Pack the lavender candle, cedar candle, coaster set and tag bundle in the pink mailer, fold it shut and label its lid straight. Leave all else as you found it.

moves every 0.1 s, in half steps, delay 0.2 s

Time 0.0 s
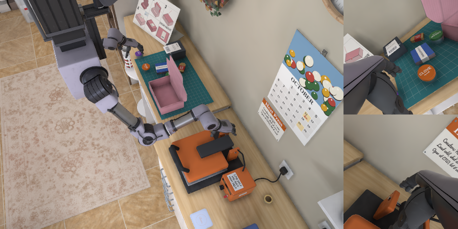C556 R560838445500600500593500537096t515488623i526605624m505606625r484606622l460602603e459806424 L425844607500600500407500463096t515512623i526395624m505394625r484394622l460398603e321788590

hold
R500486500
R500466500
R500442500
R500424500
R500426500
R502436499
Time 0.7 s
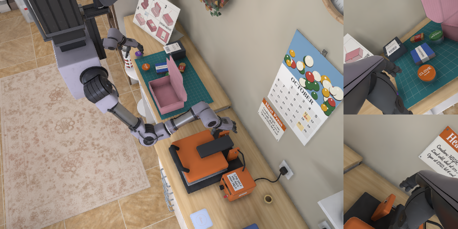C556 R560829445500600500593500537096t515488623i526605624m505606625r484606622l460602603e461805423 L425844607500600500407500463096t515512623i526395624m505394625r484394622l460398603e321788590

R500458500
hold
hold
hold
hold
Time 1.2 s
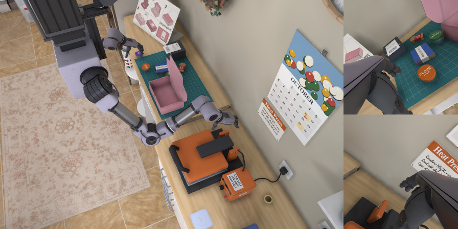C556 R560818445500600500593500537096t515488623i526605624m505606625r484606622l460602603e464801422 L425844607500600500407500463096t515512623i526395624m505394625r484394622l460398603e321788590

B496499495
B486498484
B471497467
R497502497 B457496452
B446496440
B441496434
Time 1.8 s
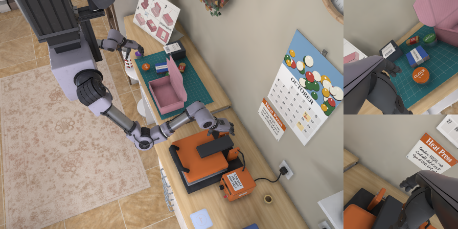C556 R550818431500600500595500531096t515488623i526605624m505606625r484606622l460602603e456801416 L426844601500600500405500469096t515512623i526395624m505394625r484394622l460398603e321788590

B438496429
B441496433
B446496439
B456496450
B467497461
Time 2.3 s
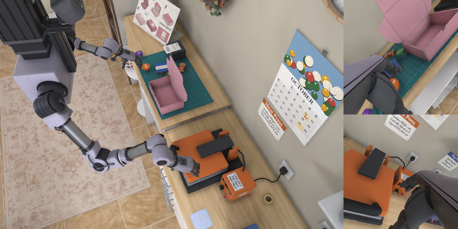C556 R501818380500600500600500507096t515488623i526605624m505606625r484606622l460602603e408801388 L422844575500600500400500493096t515512623i526395624m505394625r484394622l460398603e318789591

B481498478
hold
hold
hold
hold
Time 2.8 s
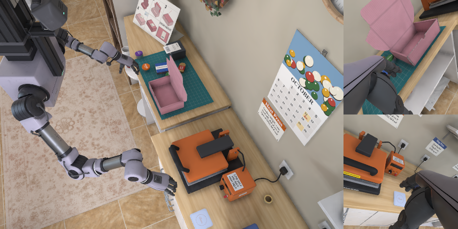C556 R479818364500600500600500497096t515488623i526605624m505606625r484606622l460602603e382801380 L419844566500600500400500503096t515512623i526395624m505394625r484394622l460398603e317788591

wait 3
Lr500501500
Lr502518501l501505503
Lr504548490l507532506
Lr505562461l512559488
Lr503542449l511555461
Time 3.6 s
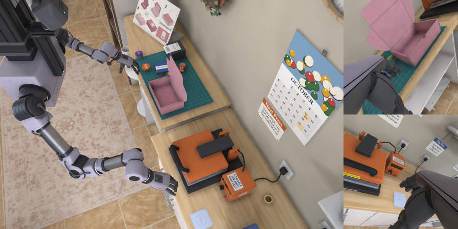C556 R480818364500600500600500497096t515488623i526605624m505606625r484606622l460602603e383801380 L420844566500600500400500503096t515512623i526395624m505394625r484399622l461399604e317788591

Lr501516462l505528452
Lr500502481
Lr500500493l500500491
L502500499t500499500i500501500m500501500r500500496l500500497
L514500497500510500500t500496501i500504501m500505500
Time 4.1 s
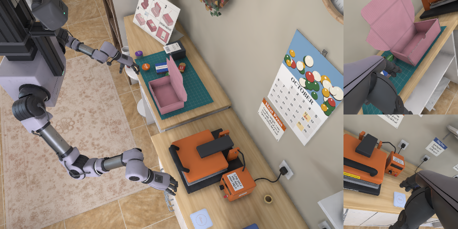C556 R480818364500600500600500497096t515488623i526605624m505606625r484606622l460602603e383801380 L419844566500600500400500503096t515512623i526395624m505394625r489460570l473462562e317788591

L527502493500520500500t500492501i499507501m500508500
L539502490500530500500t500490501i499509501m500510500
L544502486500534500500t500489500i499510500m500511500
L549500486500538500500t500490500i499510500m500511500
L550500486500538500500t500490500i499510500m500511500
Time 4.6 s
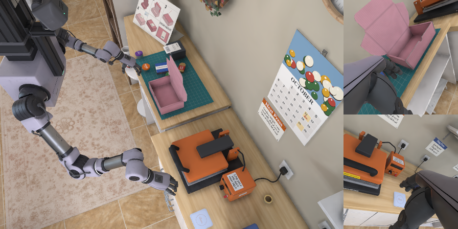C556 R480818364500600500600500497096t515488623i526605624m505606625r484606622l460602603e383801380 L424845564500600500401500516087t515504624i525403626m505402625r489460566l473463559e322792590

L550502486500538500500t500489500i499510500m500510500
L549502486500538500500t500489500i499510500m500511500
L549502486500538500500t500489500i499510500m500511500
L550502486500536500500t500490500i499511500m500511500
L550502484500538500500t500491500i499506500m500505500
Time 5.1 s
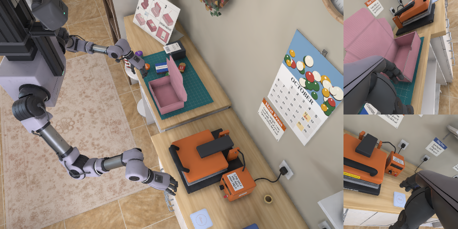C556 R480818364500600500600500497096t515488623i526605624m505606625r484606622l460602603e383801380 L437845561500600500413500549053t515488624i524419626m505419625r489460566l473463559e337800586

L550500486500538500500t500498500i500505500m500504500
L549500488500538500500t500497500
L550502486500538500500t500497499i500504499m500503499r500500499
L550502486500538500500t499500500i500501500m500501500
L548502485500538500500t500499500
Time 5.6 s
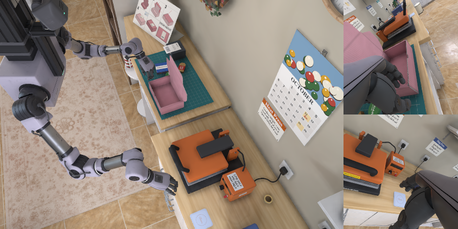C556 R480818364500600500600500497096t515488623i526605624m505606625r484606622l460602603e383801380 L451846557500600500434500575033t515478624i523430626m505430625r489460566l473463559e357807577

L543502489500534500500i500499500
L537502489500528500500
L523500493500516500500
hold
hold
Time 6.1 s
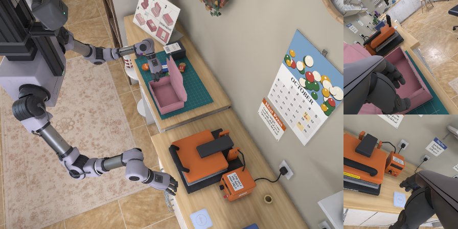C556 R480818364500600500600500497096t515488623i526605624m505606625r484606622l460602603e383801380 L462846554500600500461500592030t515476624i522431625m505431625r489460566l473463559e377807566

hold
hold
hold
L496514506502500499500
L492528512
L492540512
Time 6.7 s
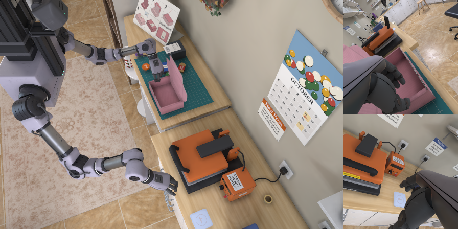C556 R480818364500600500600500497096t515488623i526605624m505606625r484606622l460602603e383801380 L463846554500600500463500593030t515475624i522431625m505431625r489460566l473463559e379807565

L496542506
L498542501
L498536501
L499522503
L500508500
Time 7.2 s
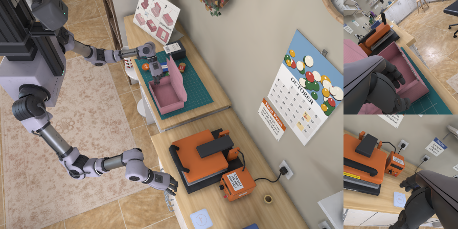C556 R480818364500600500600500497096t515488623i526605624m505606625r484606622l460602603e383801380 L462855555500600500463500593030t515475624i522431625m505431625r489460566l473463559e377808564

hold
hold
Lt500499500i500502500m500502500
Lt500496500i500505500m500505500
Lt500496500m500505500
Lt500496500i500505500m500505500
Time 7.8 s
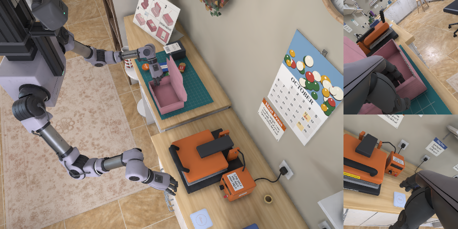C556 R480818364500600500600500497096t515488623i526605624m505606625r484606622l460602603e383801380 L462859556500600501463500593029t515475624i522431625m505431625r489460566l473463559e377808563

Lt500496500i500505500m500505500
Lt500496500i500505500m500505500
Lt500496500i500505500m500505500
Lt500496500i500505500m500505500
Lt500496500i500505500m500505500
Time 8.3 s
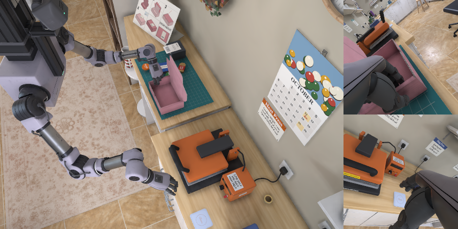C556 R480818364500600500600500497096t515488623i526605624m505606625r484606622l460602603e383801380 L462859556500600501463500593015t515469624i522439625m505440625r489460566l473463559e377808563

Lt500496500i499506500m500506500
Lt500497499i500502499m500502499
Lt501488496i500506497m500506496r500500498l500500498
Lt502479492i499509495m500509494r500500497
Lt502477491i499511496m500510495r500500497l500500497
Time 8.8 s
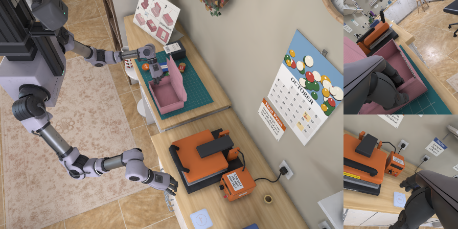C556 R480818364500600500600500497096t515488623i526605624m505606625r484606622l460602603e383801380 L462858555500600500463500593007t515466625i521445626m505444626r489460566l473463559e377808563

Lm500510495r500500497
Li499511496r500500497l500500498
Lt503479492m500511495r500500497l500500498
Lr500499497l500500498
hold
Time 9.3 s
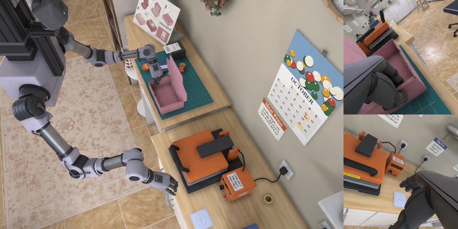C556 R480818364500600500600500497096t515488623i526605624m505606625r484606622l460602603e383801380 L462859556500600501463500593004t515464624i521445625m505445625r489460561l473462556e377808563

L502500499r500499498l500499498
L514498486500504500500
L528498469500508500500
L547498457500514500500m500510495r500499499l500499499
L558500457500520500500
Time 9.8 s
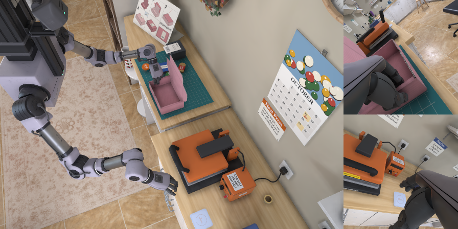C556 R480818364500600500600500497096t515488623i526605624m505606625r484606622l460602603e383801380 L463859555500600501464500593004t515464624i521445625m505445625r488459557l473462553e379808562

L560498473500526500500
L554498490500528500500t503478491r500499499l500499499
L538498513500524500500
L521498526500518500500
L508500525500510500500
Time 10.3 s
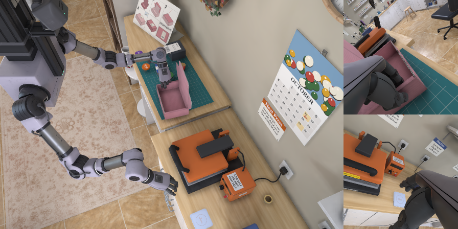C556 R480818364500600500600500497096t515488623i526605624m505606625r484606622l460602603e383801380 L477859547500600500483500599004t515464624i521445625m505446625r488458556l472461552e399800551

L502500510502504499500
hold
hold
Lt501484494i499509496m500507496
Lt500494498i500503499m500502499
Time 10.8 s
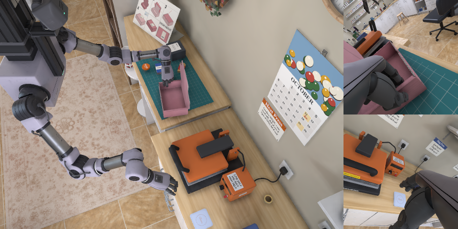C556 R480818364500600500600500497096t515488623i526605624m505606625r484606622l460602603e383801380 L479859551500600500492500600004t516464624i521445625m505446625r488457556l472460551e407793551

Lt500501500i500499500m500499500
hold
Li500499500m500499500
Lt500501500i500499500
Lt500502500i500497500m500497500
Lt500504500i500496500m500496500
hold
Lt500501500i500497500m500496500r500502505l500501504
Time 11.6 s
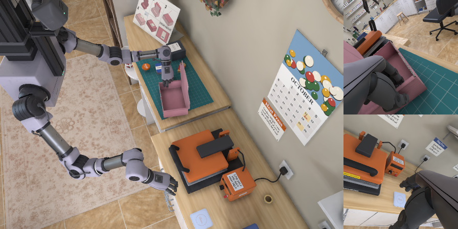C556 R480818364500600500600500497096t515488623i526605624m505606625r484606622l460602603e383801380 L479859551500600500492500600011t515468624i521441625m505442625r488457556l472460551e407793551

Lt500499500r500501505
Lr500501505l500501505
Lr500501505l500501504
Lr500501505l500501504
Lr500501504
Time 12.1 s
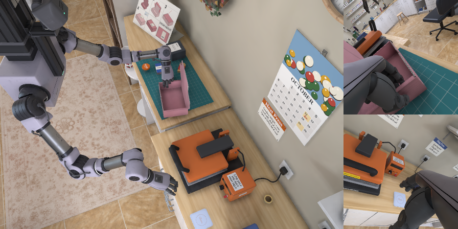C556 R480818364500600500600500497096t515488623i526605624m505606625r484606622l460602603e383801380 L479859551500600500492500600017t516469624i522438625m505437625r488459561l473461556e407793551

L500496500t499502500i500498500m500498500
L500478500t499505500i501495500m500495500
L497460503t500509500i501492500m500492500
L490446517499500498500t500510500i501490500m500490500
L479444533500500496500t500511500i501489500m500489500
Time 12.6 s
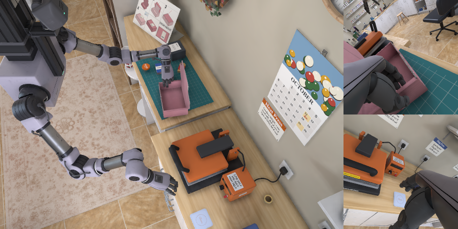C556 R480818364500600500600500497096t515488623i526605624m505606625r484606622l460602603e383801380 L479855551500600500492500600023t515472624i522434625m505434625r489460566l473462559e406793552

L461456557500498489500t500511500i501489500m500489500
L444474575500498485500t500512500i501489500m500489500
L435488589500498485500t500512500i501489500m500489500
L433490595499498483500t500511500i501489500m500489500
L434490597501496482500t500508500
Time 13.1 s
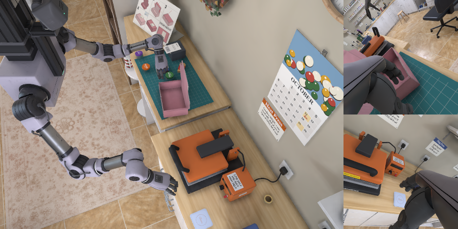C556 R480818364500600500600500497096t515488623i526605624m505606625r484606622l460602603e383801380 L470844564509600501491499600058t515489624i524417626m505417626r489460566l473462559e392799565

L431492595501498482500
L432494593501498482500
L434496597501498482500
L439504594500498485500
L442512595498498486500
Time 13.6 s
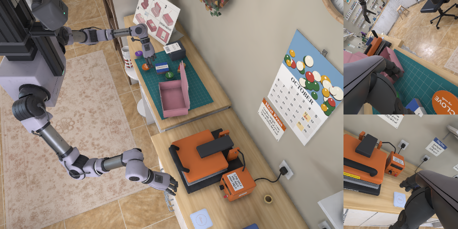C556 R480818364500600500600500497096t515488623i526605624m505606625r484606622l460602603e383801380 L453842589525597504488499599076t515499624i525408626m505408626r489460566l473462559e365791593

L445520596499498487500
L445526598502498488500
L445528598502498490500
L446528596501498491500
L454524582501500491500
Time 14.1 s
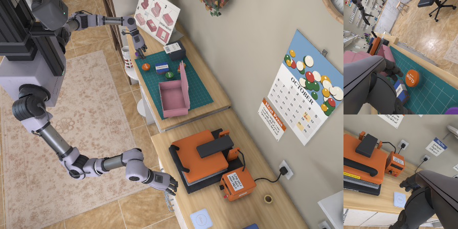C556 R480818364500600500600500497096t515488623i526605624m505606625r484606622l460602603e383801380 L438847614537593505486500599077t515499624i525408626m505408626r489460566l473462559e352772608

L462522565501500493500
L478514537
L493506514
hold
hold
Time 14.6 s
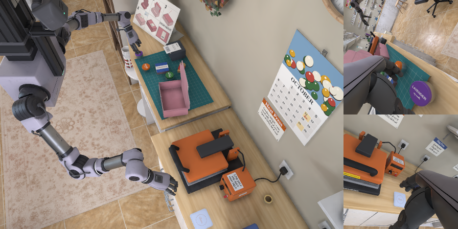C556 R480818364500600500600500497096t515488623i526605624m505606625r484606622l460602603e383801380 L429852630542591505486501599077t515499624i525408626m505408626r489460566l473462559e352771608

L500522500
L499546503
L499560498
L500556500
L500542500
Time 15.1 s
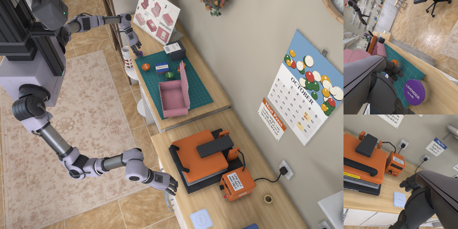C556 R480818364500600500600500497096t515488623i526605624m505606625r484606622l460602603e383801380 L429856631542591506486500599077t515499624i525408626m505408626r489460566l473462559e354775606

L500528500
L500516500
hold
hold
hold
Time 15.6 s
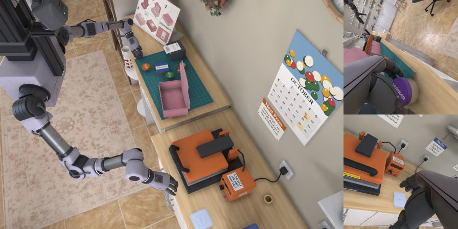C556 R480818364500600500600500497096t515488623i526605624m505606625r484606622l460602603e383801380 L429866630542591506486501599077t515499624i525408626m505408626r489460566l473462559e362783600

hold
Lt500498500i500501500m500501500
Lt500495500i500504500m500505500
Lt500491500i499508500m500508500
Lt500489500i499510500m500510500
Lt500489500i499511500m500511500
Lt500489500i499511500m500511500
Lt500502500i500499500m500511500
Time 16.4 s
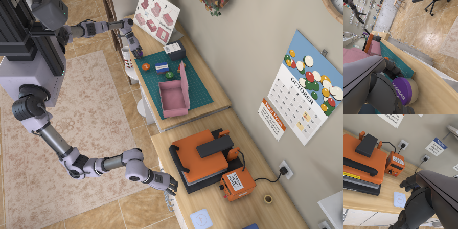C556 R480818364500600500600500497096t515488623i526605624m505606625r484606622l460602603e383801380 L429866630542591506486500599060t515491624i524416626m505415626r489460566l473462559e362783600

Lt501492500i500502500m500502499r500500499
Lt502482498i500506499m500504498r500500497l500500498
Lt502473495i499511498m500507496
Lt501477496m500509497r500500497l500500498
Lt502476496i499514498m500513497r500500497l500500498
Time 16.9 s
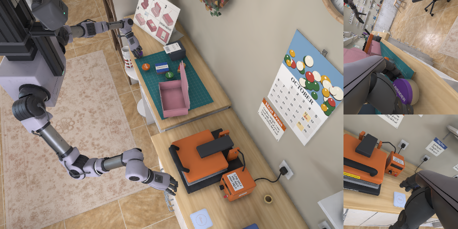C556 R480818364500600500600500497096t515488623i526605624m505606625r484606622l460602603e383801380 L429866631542591506486500599052t515488625i524420626m505421626r489460565l473462559e362783600

Ll500500498
Lr500500497l500500498
Ll500500498
L500496500r500499497l500499498
L501482502
L502464499r500499498l500499498
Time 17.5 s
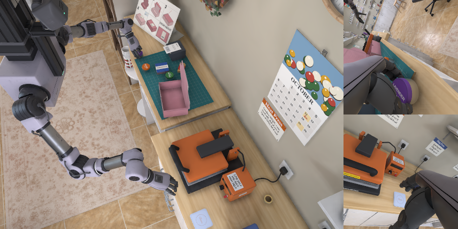C556 R480818364500600500600500497096t515488623i526605624m505606625r484606622l460602603e383801380 L429866630542591506486500599051t515486624i524420625m505421625r489460559l473462555e362783600

L506446489502500499500
L515440472
L527452445m500512497r500499499l500499499
L541466422
L548480411497502499500
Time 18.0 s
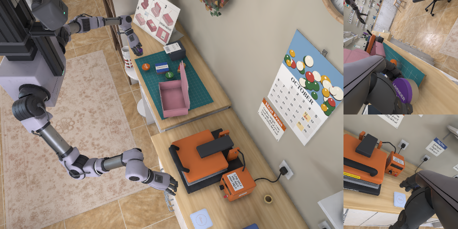C556 R480818364500600500600500497096t515488623i526605624m505606625r484606622l460602603e383801380 L430856628542591507485499599051t515486624i523420625m505421625r488459557l472461552e353775606

L551484408
L552486405
L550486406500502500500
L553486402
L555486402
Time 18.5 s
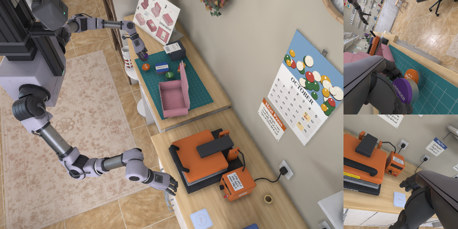C556 R480818364500600500600500497096t515488623i526605624m505606625r484606622l460602603e383801380 L442850606542591506486500599051t515486624i523420625m505421625r488458556l472460551e350776605

L554488404
L553490409499502498500
L556492410
L558492411
L561494408
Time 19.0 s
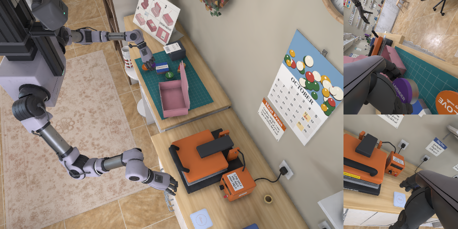C556 R480818364500600500600500497096t515488623i526605624m505606625r484606622l460602603e383801380 L457847580542591505488500599051t515486624i523420625m505421625r488458556l472460551e357794592

L561494408
L560496408
L560494410
L560496408
L561494408
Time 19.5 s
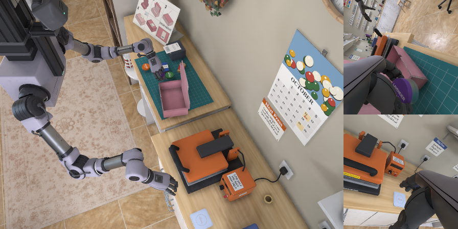C556 R480818364500600500600500497096t515488623i526605624m505606625r484606622l460602603e383801380 L473846557542590505488500599051t515486624i523420625m505421625r488458556l472460551e373808568

L561494408
L561494408
L558494411
L557494412502502499500
L550496423
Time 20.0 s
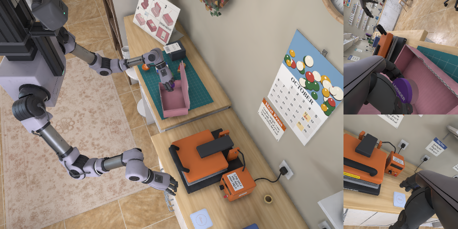C556 R480818364500600500600500497096t515488623i526605624m505606625r484606622l460602603e383801380 L489845533542591505488500599051t515486624i523420625m505421625r488458556l472460551e391808543

L541496438
L524496464
hold
L500500500
hold
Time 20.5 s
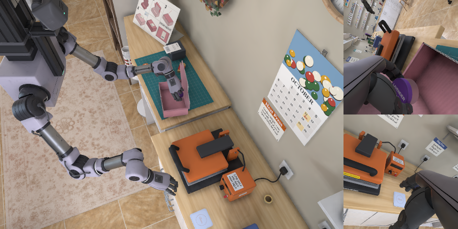C556 R480818364500600500600500497096t515488623i526605624m505606625r484606622l460602603e383801380 L501844515542590505489499599051t515486624i523420625m505421625r488458556l472460551e402801528

L500504500
L500526500498500501500
L499550498
L499564498
L499564498
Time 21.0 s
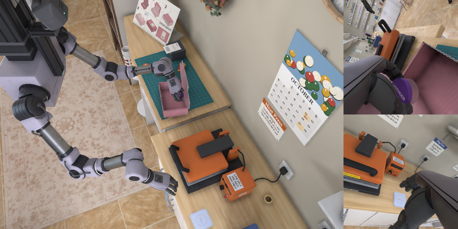C556 R480818364500600500600500497096t515488623i526605624m505606625r484606622l460602603e383801380 L501846515542591505489500599051t515486624i523420625m505421625r488458556l472460551e402801528

L500560500
L501548502
L498536501
L498522501
L500510500
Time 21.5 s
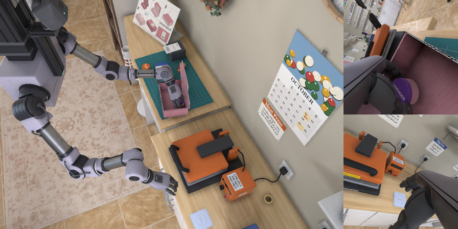C556 R480818364500600500600500497096t515488623i526605624m505606625r484606622l460602603e383801380 L501862515542591505489500599051t515486624i523420625m505421625r488458556l472460551e404799528

Lt504476495r500499500l500500499
hold
hold
L500500500500500500500
hold
